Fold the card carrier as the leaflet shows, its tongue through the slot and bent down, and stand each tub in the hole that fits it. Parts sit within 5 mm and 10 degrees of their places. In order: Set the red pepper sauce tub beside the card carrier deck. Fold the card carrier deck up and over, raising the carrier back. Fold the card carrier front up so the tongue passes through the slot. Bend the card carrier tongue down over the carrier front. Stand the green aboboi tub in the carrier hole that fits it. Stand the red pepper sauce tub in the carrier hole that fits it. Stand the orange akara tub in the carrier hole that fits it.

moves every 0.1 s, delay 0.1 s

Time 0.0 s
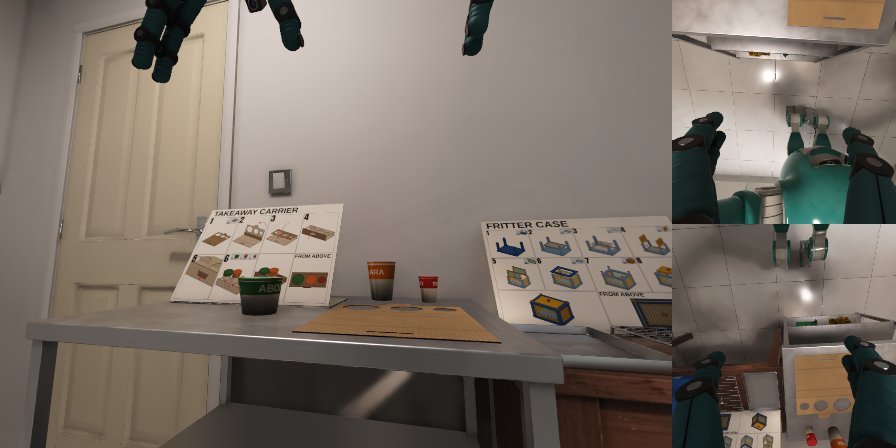C492 R547449307500600501403500526126t500425646i512574647m488574647e600422265 L472450319500600499597500475126t500575645i512426647m488426647e407427305 E515492

hold
B502501497
B507505487
B514509475
B522514463
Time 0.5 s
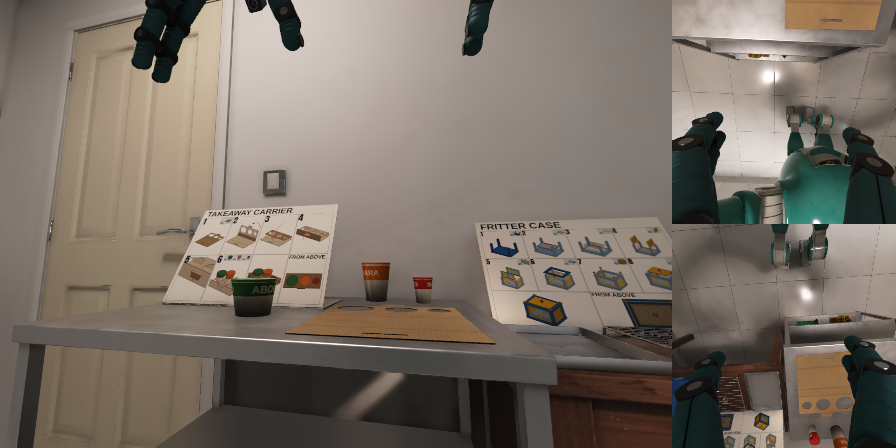C492 R550448300500600501404499528126t500425646i512574647m488574647e601420258 L475448314500600500596500473126t500575645i512426647m488426647e409425300 E515492

B529517452
B534520443
B537522436
B541524430
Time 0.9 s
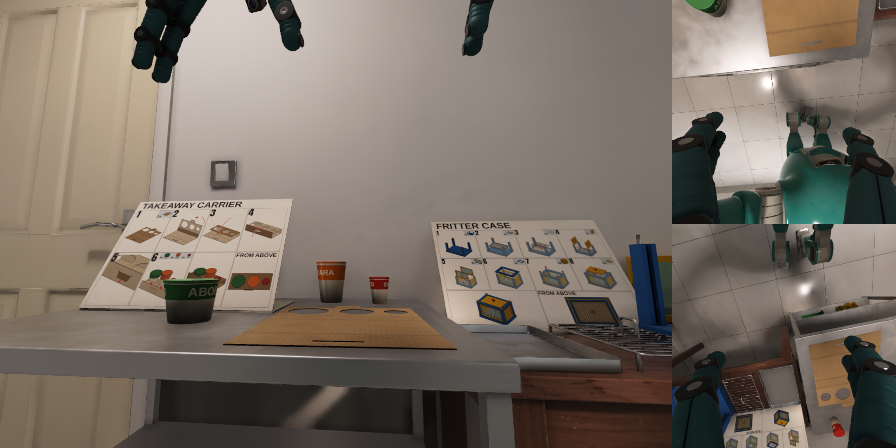C492 R547455307500600501404499529126t500425646i512574647m488574647e599427263 L472455320500600500596500473126t500575645i512426647m488426647e406433304 E515492

B543525427
B544526425
B544525426
B542524429
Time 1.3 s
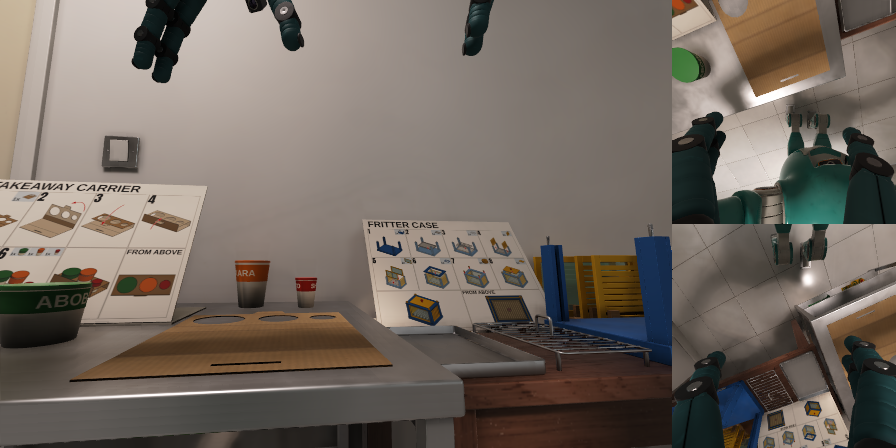C493 R552451306500600501405500531126t500425646i512574647m488574647e603424261 L477452322500600499595500470126t500575645i512426647m488426647e413429312 E515492

B538522435
B534520442
B529517450
B522513461
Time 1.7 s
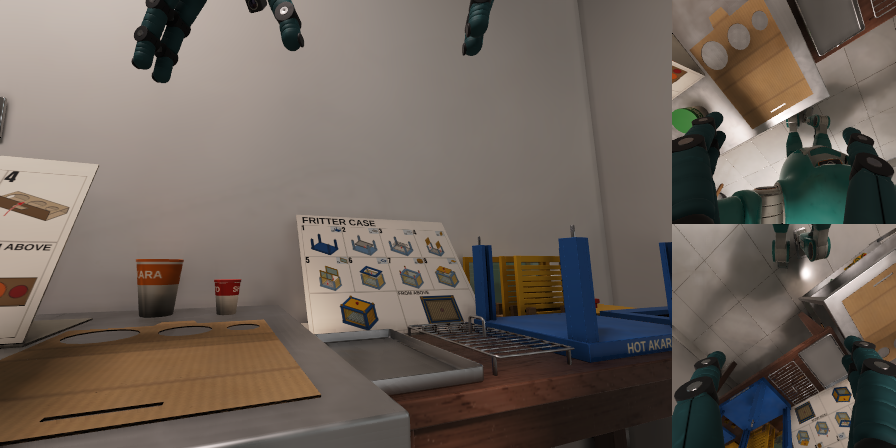C492 R548446309500600500405499530126t500425646i512574647m488574647e599418264 L473447324500600499596500472126t500575645i512426647m488426647e408424312 E515492

B515509473
B508505485
hold
hold
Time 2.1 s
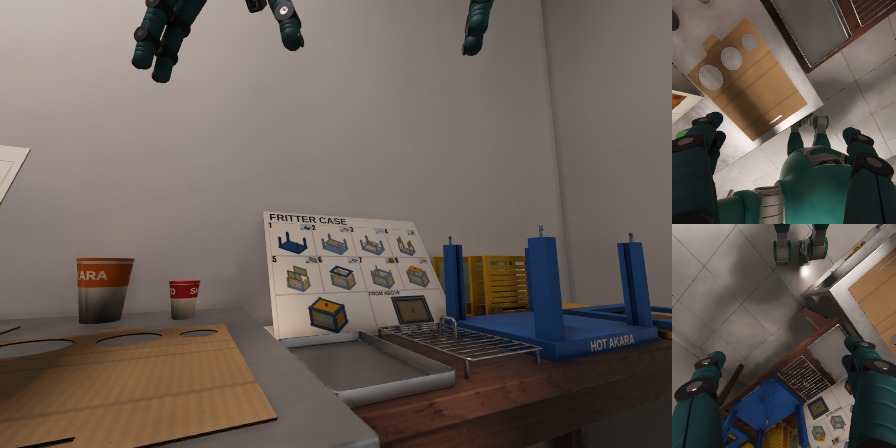C492 R547448305500600500403499526126t500425646i512574647m488574647e600420263 L471449317500600499597500475126t500575645i512426647m488426647e407426303 E515492

hold
hold
hold
L497503505t500492500i500508500m500508500
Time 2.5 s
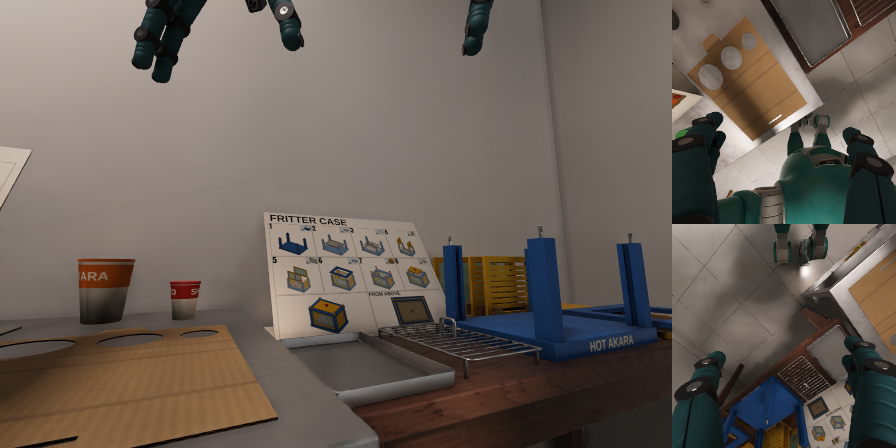C492 R547448306500600501403499526126t500425646i512574647m488574647e600420263 L471449317500600499597500475126t500575645i512426647m488426647e407426303 E515492

L493506510t500488500i500512500m500512500
L488511520t500489500i500511500m500511500
L483516529t500491500i500511500m500511500
L479520535t500493500i500511500m500511500
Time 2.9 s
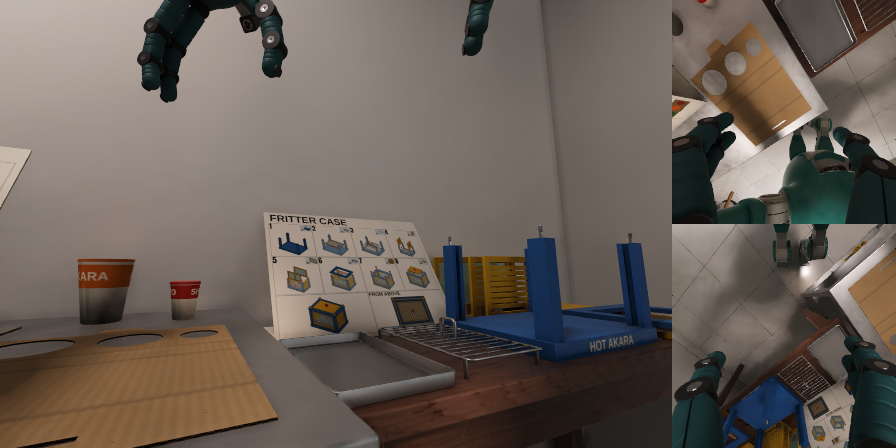C492 R547448306500600501403499526126t500425646i512574647m488574647e600420263 L466454326500600499597500475105t500562646i512440647m488440647e403430304 E515492

L478522537t500494500i500511500m500511500
L477522538t500494500i500511500m500511500
L476522539t500494500i500510500m500510500e491512501
L477522539501501500500t500493500i500504500m500504500e493510501
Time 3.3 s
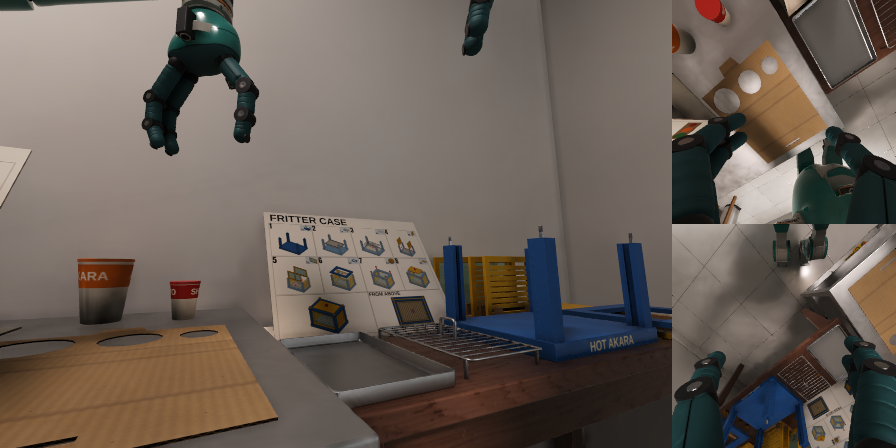C492 R547448305500600501403499526126t500425646i512574647m488574647e600420263 L457462340500600499597500475086t500555646i512452647m488452647e400436305 E515492

L477522538t500492500i500504500m500504500e496510503
L477523539t500497500i500501500m500501500
L477523539t500495499i500508499m500508499
L477522539t500499500i500501500m500501500
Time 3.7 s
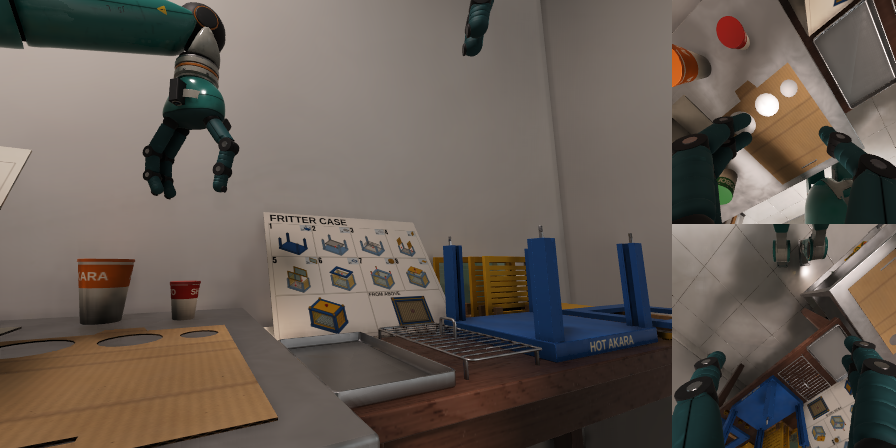C492 R547448306500600501403499526126t500425646i512574647m488574647e600420263 L445474360500600499597500475072t500547646i512458647m488458647e398441308 E515492

L477522538t500497500
L479525536t500498500
L481529533
L488534522
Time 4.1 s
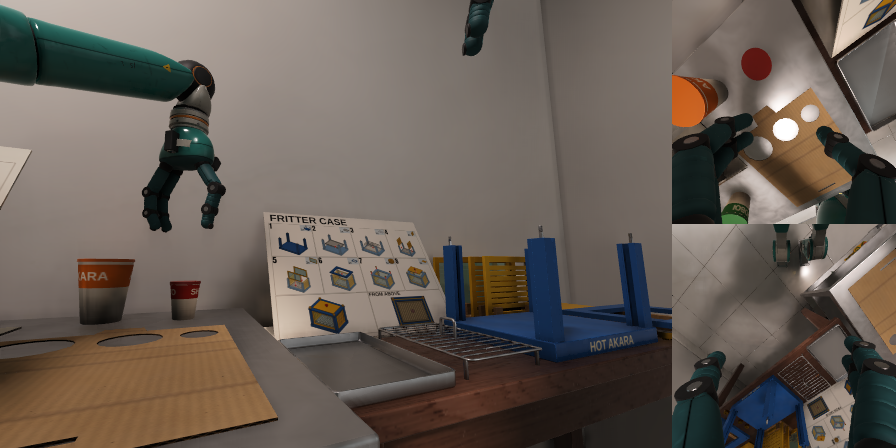C492 R547448305500600501403499526126t500425646i512574647m488574647e600420263 L436484374500600499597500475070t500545646i512458647m488458647e400445311 E515492

L494536510501501500500t500499500
L498528503e494506498
L500517500
L501507499
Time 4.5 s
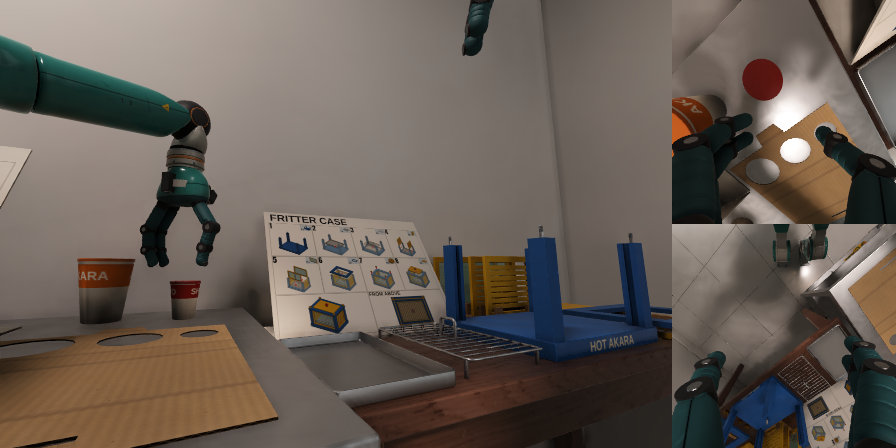C492 R547448305500600501403499526126t500425646i512574647m488574647e600420263 L434497378500600500596500474069t500544646i512458647m488458647e400450312 E515492

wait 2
L500500500
L500500501
L498501506
L497501513
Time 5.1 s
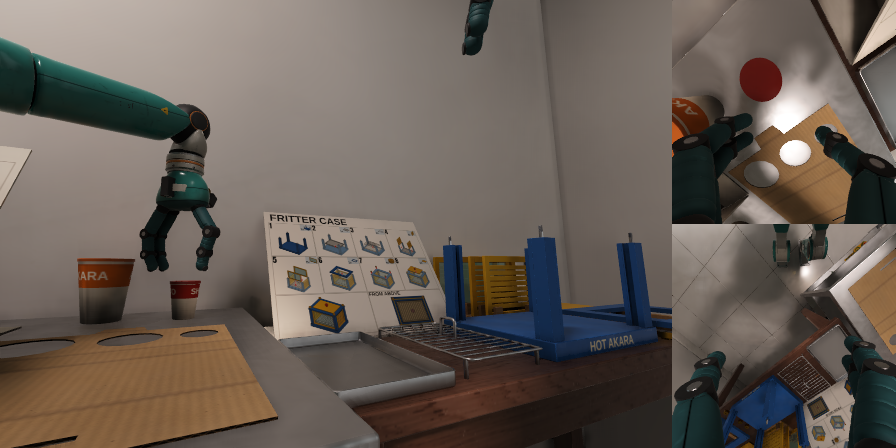C492 R547448305500600501403499526126t500425646i512574647m488574647e600420263 L434498378500600500596500474069t500544646i512458647m488458647e400450313 E515492

L494502524
L492503531
L493503527
L496501517
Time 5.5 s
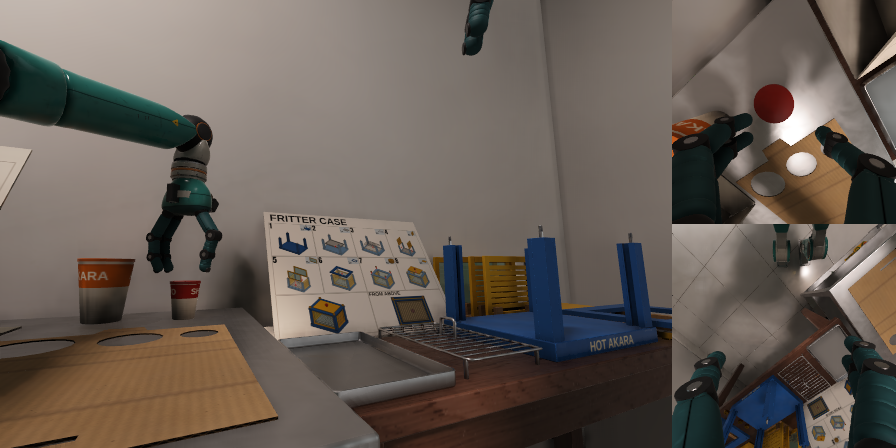C492 R547448305500600501403500526126t500425646i512574647m488574647e600420263 L431499388500600500596500474069t500544646i512458647m488458647e407451318 E515492

L498500508
hold
L500500501500500500500
hold
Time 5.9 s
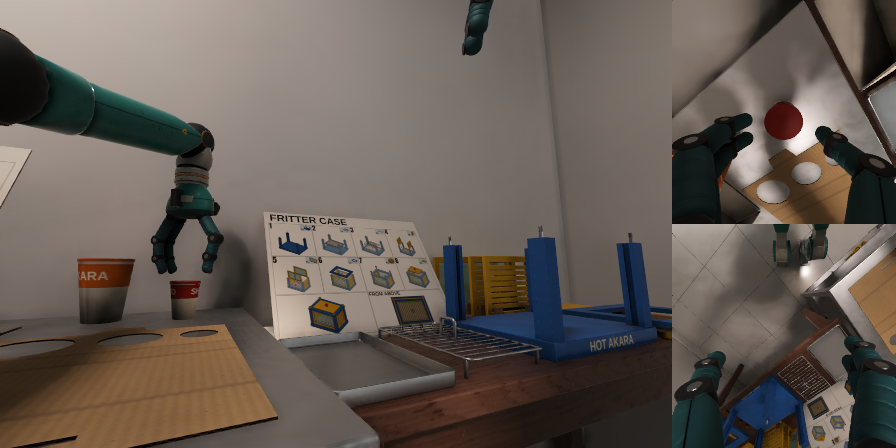C492 R547448305500600501403500526126t500425646i512574647m488574647e600420263 L430499392500600500596500474069t500544646i512458647m488458647e412452321 E515492

hold
L500505499t500497500i500502500m500502500
L500509499t500494499i500505499m500505499
L500513500t500498500i500502500m500502500
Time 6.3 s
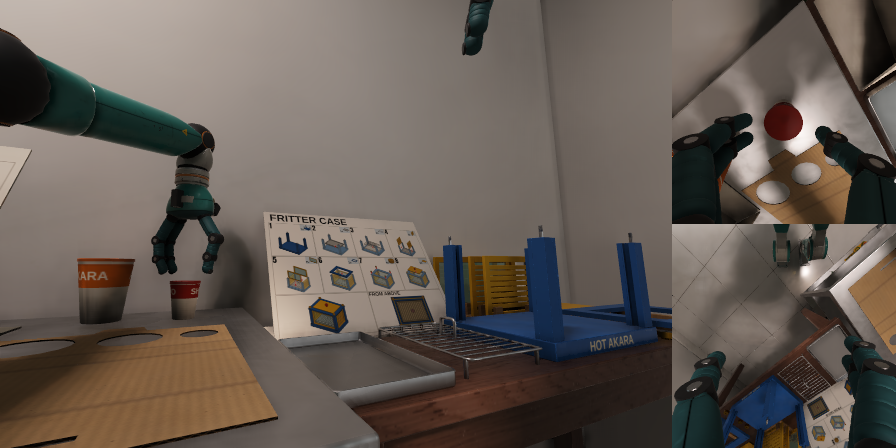C492 R547448305500600501403499526126t500425646i512574647m488574647e600420263 L430501392500600500596500474067t500542646i512458647m488458647e412453320 E515492

L500515500t500491499i500507499m500507499
L499513500t500501500i500499500m500499500
L500510500
L500506500
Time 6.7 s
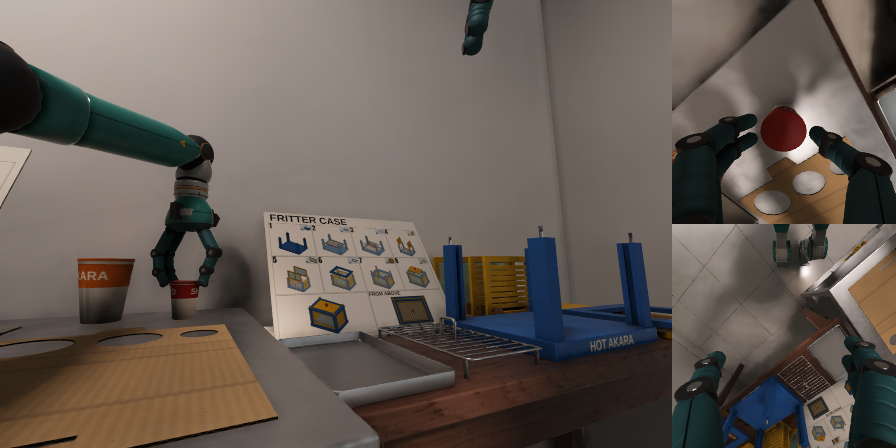C492 R547448305500600501403499526126t500425646i512574647m488574647e600420263 L430506392500600500596500474057t500537645i512463646m488463646e410455320 E515492

Li500499500m500499500
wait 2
Lt500495500i500505500m500505500
hold
Lt500495500i500505500m500505500
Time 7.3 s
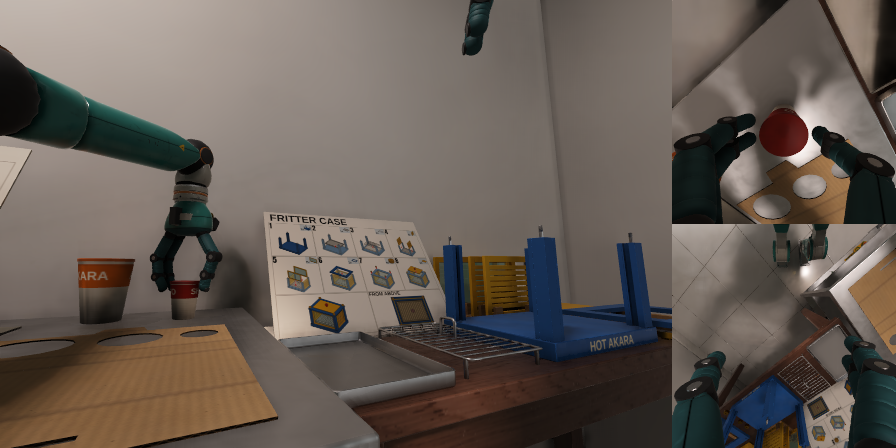C492 R547448305500600501403499526126t500425646i512574647m488574647e600420263 L430507392500600500596500474059t500538645i512462646m488462646e410456320 E515492

Lt500495500i500505500m500505500
Lt500495500i500505500m500505500
Lt500495500i500505500m500505500
Lt500495500i500505500m500505500
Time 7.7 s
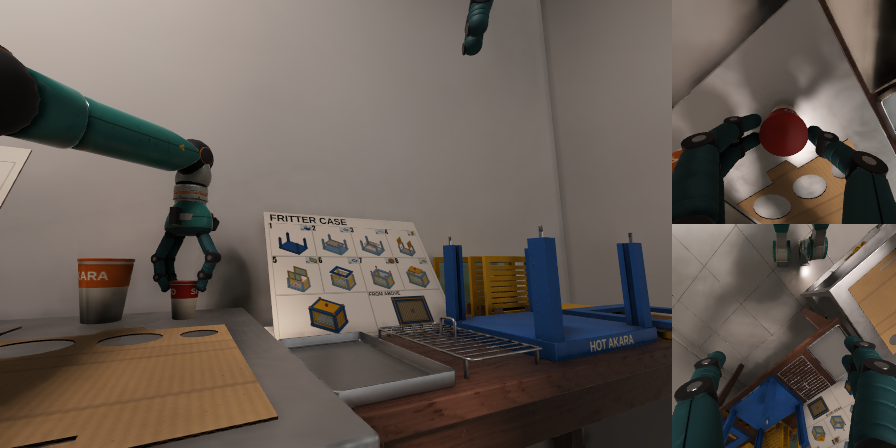C492 R547448305500600501403499526126t500425646i512574647m488574647e600420263 L430507392500600500596500474046t500532645i512469646m488469646e410455320 E515492

Lt500495500i500505500m500505500
Lt500501500i500501500m500500501
Lt500497499i500502499m500502499
Lt500493498i500504499m500505499
Lt500490498i500506499m500507498
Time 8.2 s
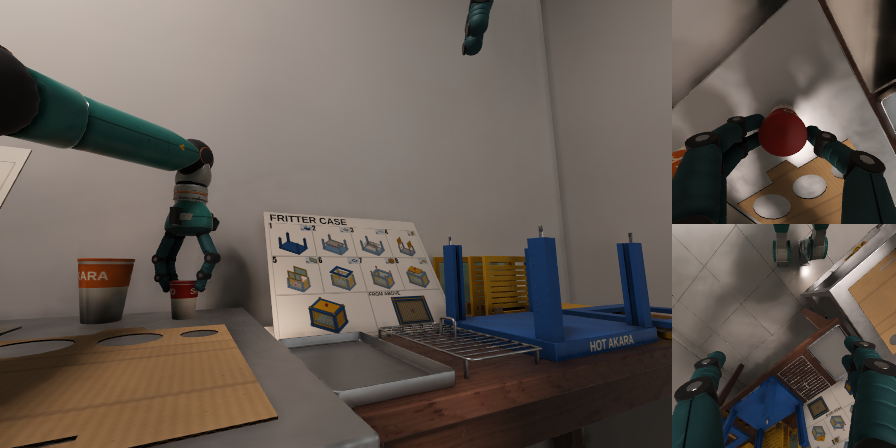C492 R547448305500600501403500526126t500425646i512574647m488574647e600420263 L430507392500600500596500474042t500530645i512471646m488471647e410456320 E515492

L500497500
L500490500i500507499m500507499
L504484496
L511482490
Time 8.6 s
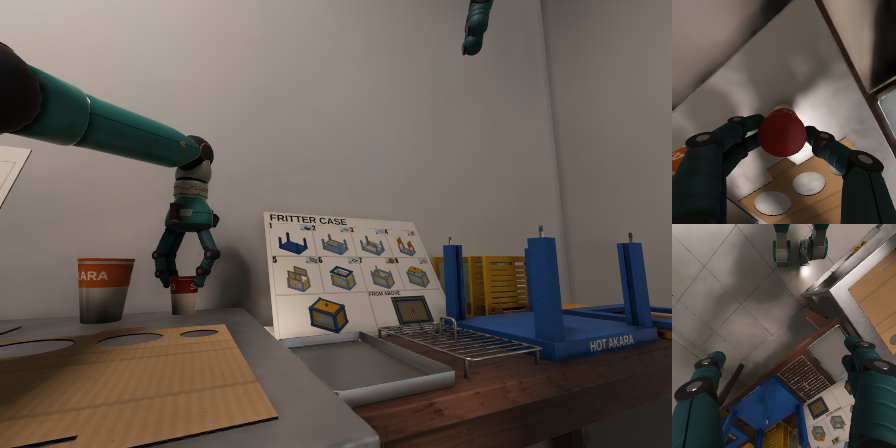C492 R547448305500600501403500526126t500425646i512574647m488574647e600420263 L430505392500600500596500474040t500529645i512471646m488471647e411455320 E515492

L517487485
L521498481
L517509484
L508516493
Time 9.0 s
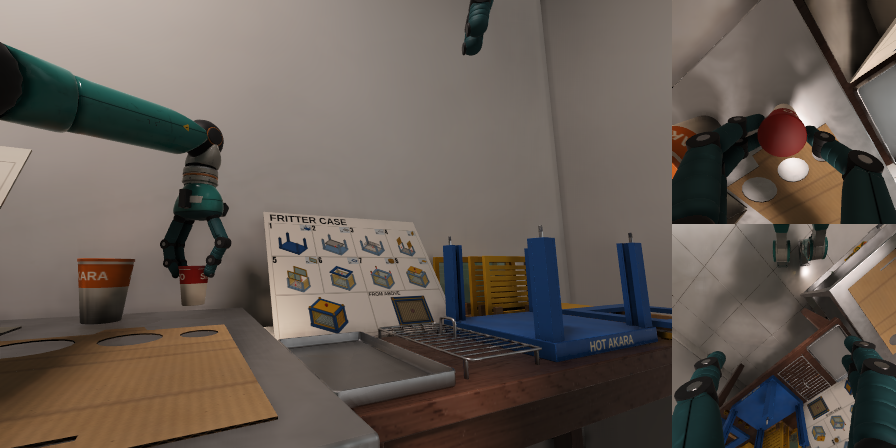C492 R547448305500600501403499526126t500425646i512574647m488574647e600420263 L439502385500600500596500474040t500529645i512471646m488471647e406452318 E515492

L502516499
L500512500
L500507500
hold
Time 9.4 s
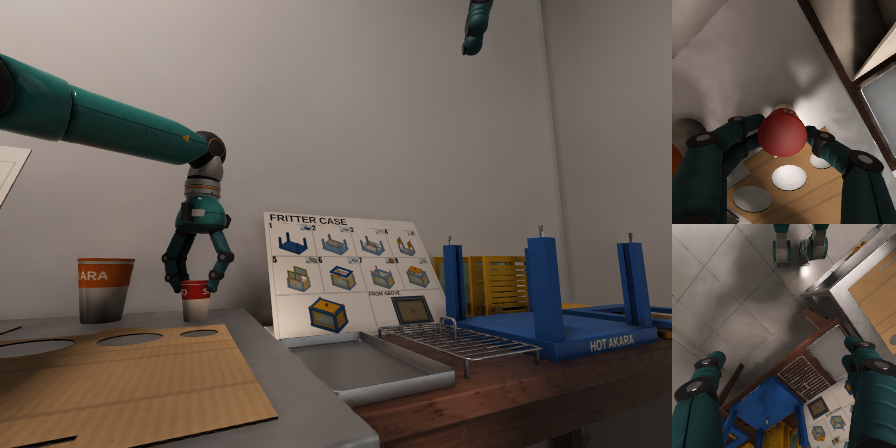C492 R547448305500600501403499526126t500425646i512574647m488574647e600420263 L439508384500600500596500474040t500529645i512471646m488471647e406454318 E515492

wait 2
Lt500496499i500503499m500503499
L499500500t500500501i500500501m500500501
Lt500502500i500498500m500498500
Lt500502500i500497500m500497500
Lt500503500i500496500m500496500
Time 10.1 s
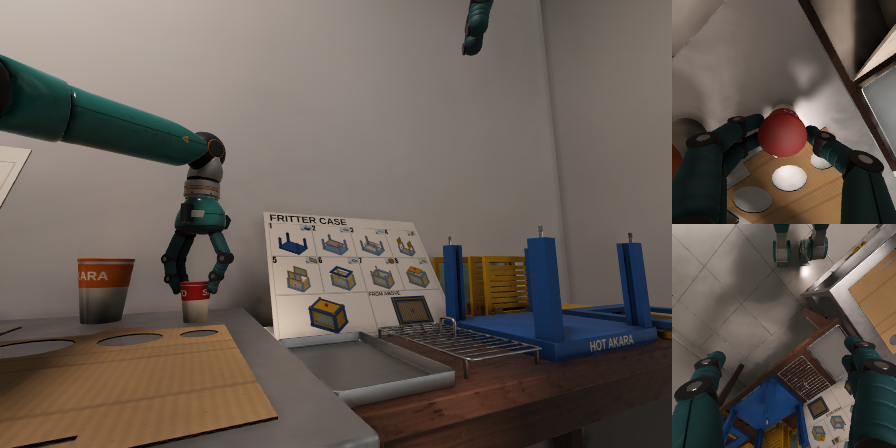C492 R547448305500600501403499526126t500425646i512574647m488574647e600420263 L439508384500600500596500474044t500531646i512470647m488470647e405454318 E515492

Lt500507500i500492500m500493500
Lt500509500i500491500m500491500
L500499500t500508500
L500494500
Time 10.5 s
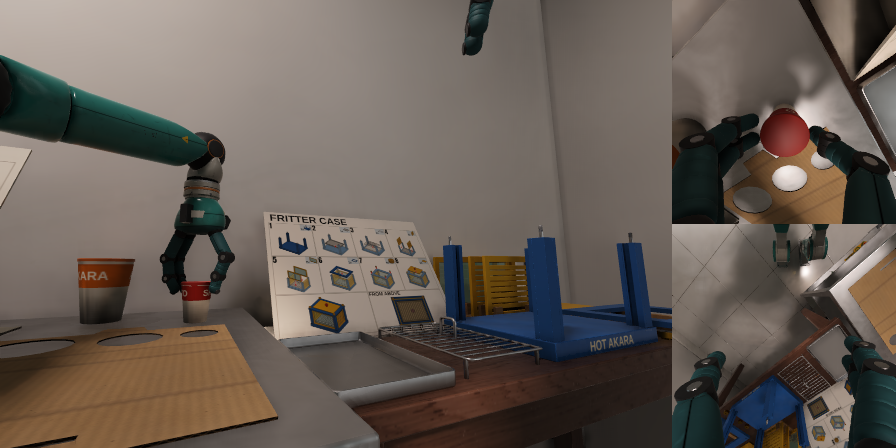C492 R547448305500600501403499526126t500425646i512574647m488574647e600420263 L439508384500600500596500474059t500538646i512462647m488462647e405454318 E515492

L501487500e503492499
L501477500
L500471500
L500475500
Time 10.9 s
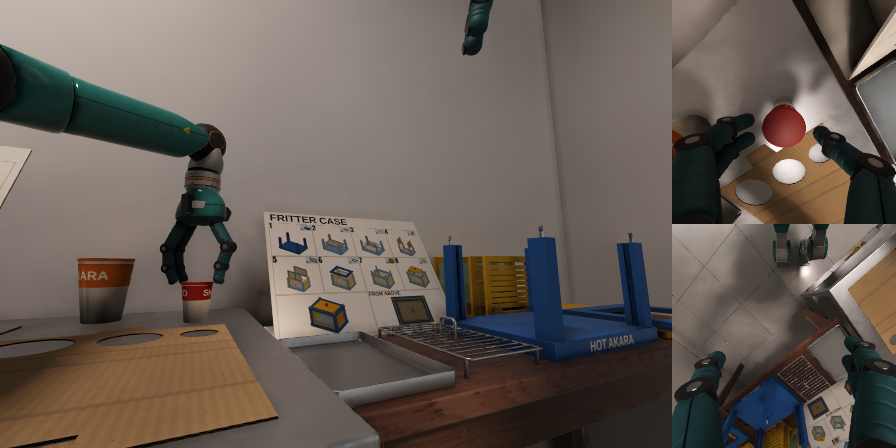C492 R547448305500600501403500526126t500425646i512574647m488574647e600420263 L439500384500600500596500474065t500541646i512460647m488460647e407450317 E515492

L499483500
L500492500
L500498500
hold
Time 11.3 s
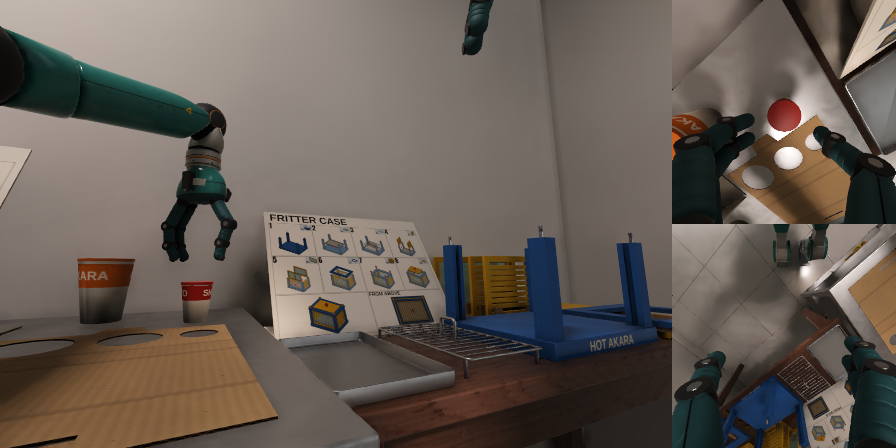C492 R547448305500600501403500526126t500425646i512574647m488574647e600420263 L439494384500600500596500474065t500541646i512460647m488460647e408449317 E515492

hold
B499500500
B491500497
B478502492
B463504487
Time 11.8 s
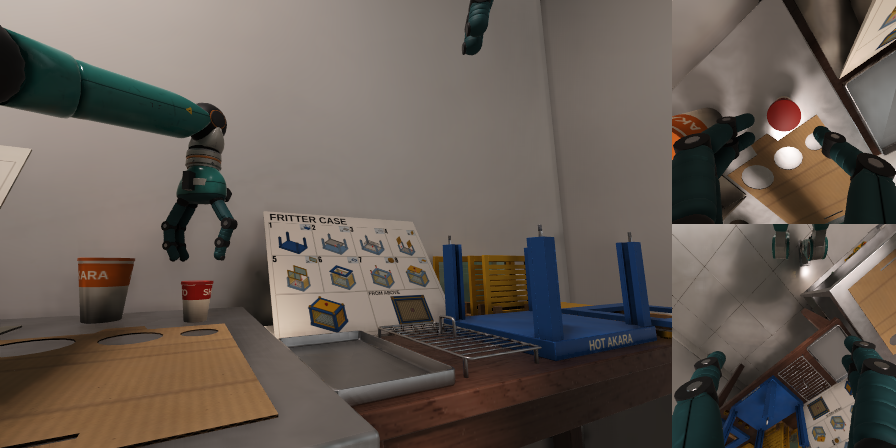C492 R547449304500600500404500527126t500425646i512574647m488574647e599420258 L439494383500600499596500473065t500541646i512460647m488460647e408449314 E515492

B452505484
B446506482
B446506481
B449506482
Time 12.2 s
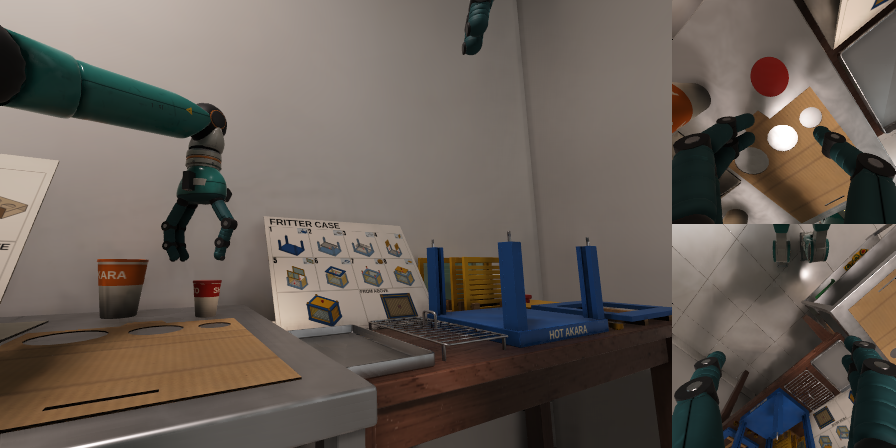C492 R546448296500600501404499526126t500425646i512574647m488574647e599421253 L439494375500600500596500473065t500541646i512460647m488460647e408449308 E515492

B458504486
B471503490
B487501495
hold
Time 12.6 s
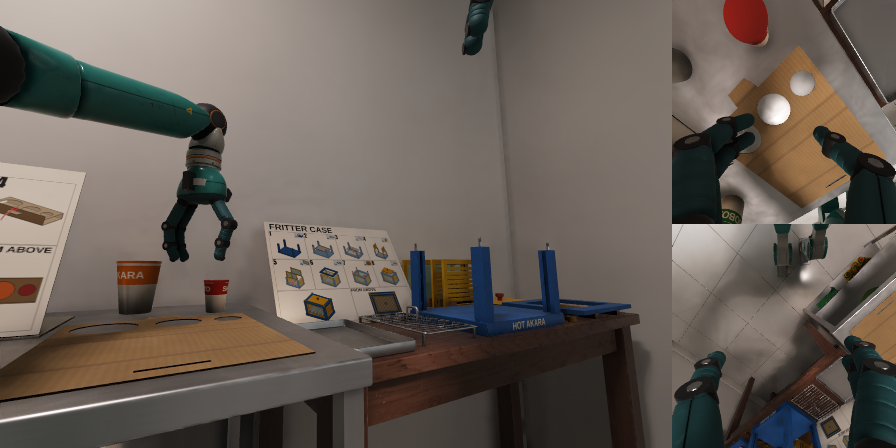C492 R550449308500600501404499527126t500425646i512574647m488574647e603421266 L443494388500600500596500473065t500541646i512460647m488460647e412450322 E515492

hold
hold
hold
hold
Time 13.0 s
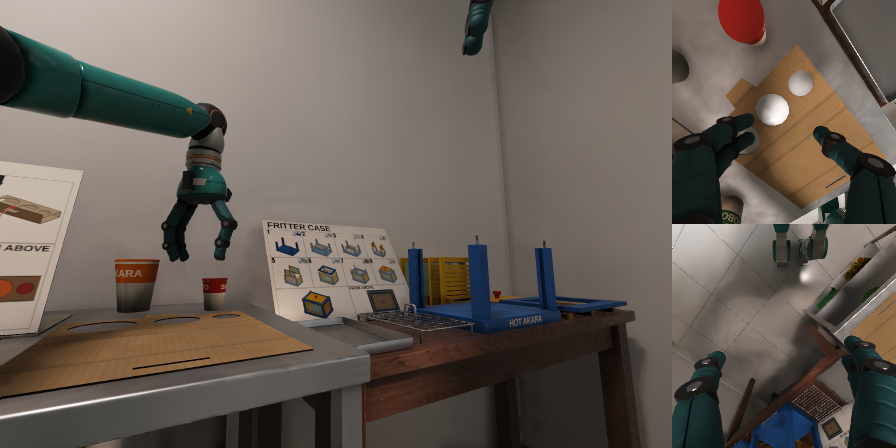C492 R551449310500600500404499526126t500425646i512574647m488574647e603421267 L443495389500600500596500473065t500541646i512460647m488460647e412450322 E515492

hold
Lt500506500i500502500m500503500
Lt500508500
Lt500500501i500502500
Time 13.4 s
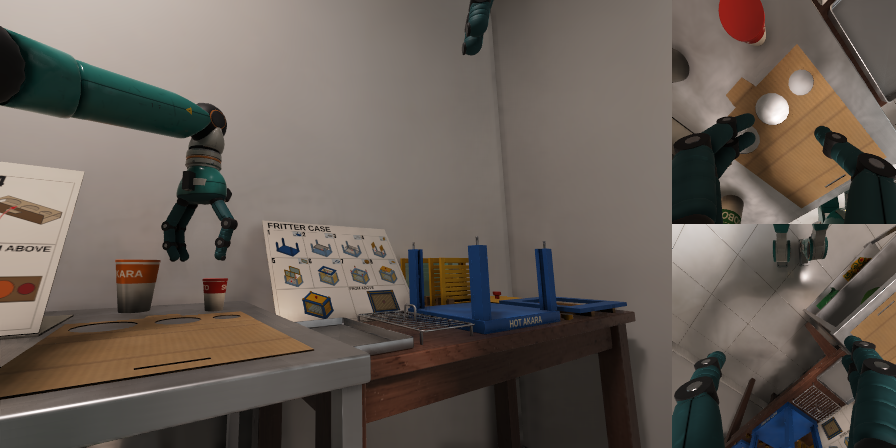C492 R551449310500600501404499526126t500425646i512574647m488574647e603421267 L443495389500600500596500473067t500545646i512460647m488461647e412450322 E515492

Lt500498502
hold
Lt500501501
Lt500503501
hold
Lt500503500
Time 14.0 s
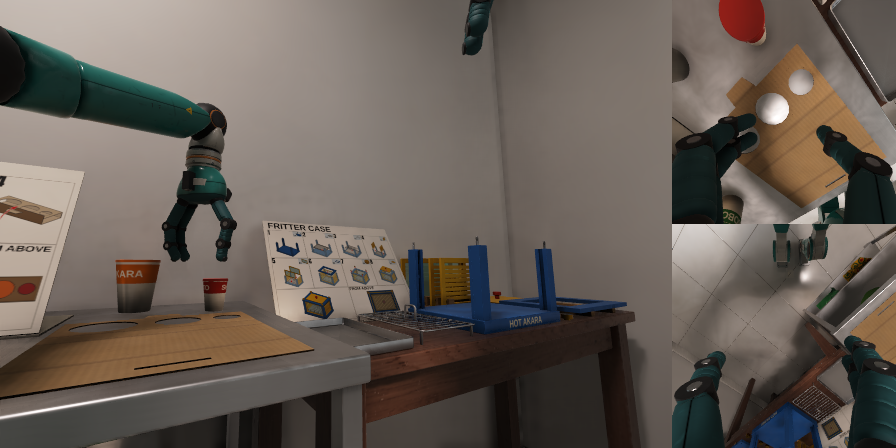C492 R551449310500600501404499526126t500425646i512574647m488574647e603421267 L443495389500600500596500473069t500549648i512462647m488462647e412450322 E515492

Lt500504500
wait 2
R495503501500499500500t500508500i500492500m500492500 L496500501501496500500t500502501
R488506502501498500500t500512500i500488500m500488500 L492500501502491500500
R476511504502497499500t500511500i500489500m500489500 L488500502503486499500t500503500
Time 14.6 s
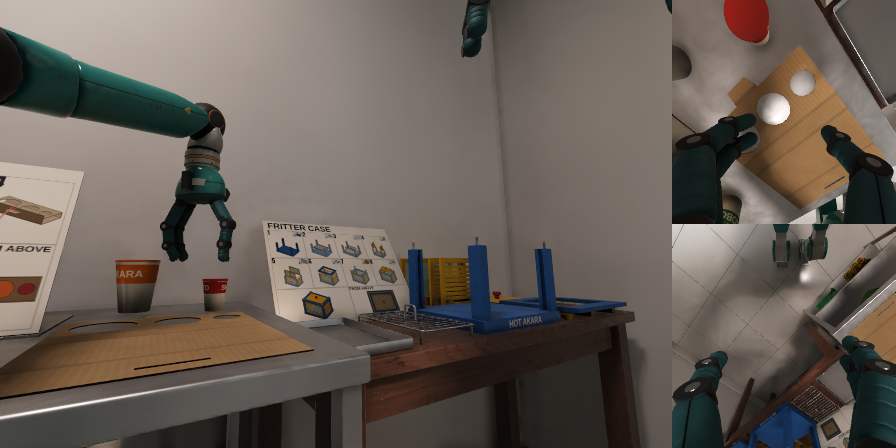C492 R548450310500600501403499525116t500433646i512566647m488566647e602421268 L441495389500600501598500480073t500552649i512462647m488462647e411450322 E515492

R467516506503495499500t500508499i500490499m500490499 L485500503504483499500t500504500
R460520508503494499500t500507500i500489500m500489500e477498516 L484501503504482499500
R456522509504494499500t500506500i500489500m500489500e473498517 L484501503504482499500t500503500
R455523508504493499500t500506500i500488500m500488500e471504522 L484500503504482500500t500503500
